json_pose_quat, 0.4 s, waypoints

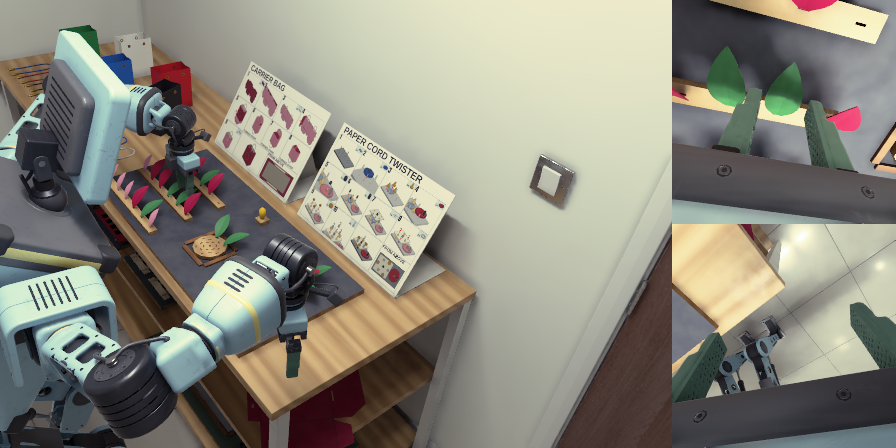R 420 -471 207, 0 0 -100, -35 -94 0, 110. L 537 262 77, 1 -1 -100, 7 -100 1, 39. Base. Camera 14 -1089 1062, 50 62 -61, 82 -57 9
{"right": {"position": [0.420, -0.471, 0.207], "rotation": [0.000, 0.984, -0.176, 0.001], "gripper": 0.110}, "left": {"position": [0.537, 0.262, 0.077], "rotation": [0.003, 0.999, 0.037, 0.004], "gripper": 0.039}, "base": [0.000, 0.000, 0.000]}

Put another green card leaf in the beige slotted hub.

{"right": {"rotation": [0.000, 0.985, -0.170, 0.000]}, "left": {"position": [0.537, 0.262, 0.065]}}
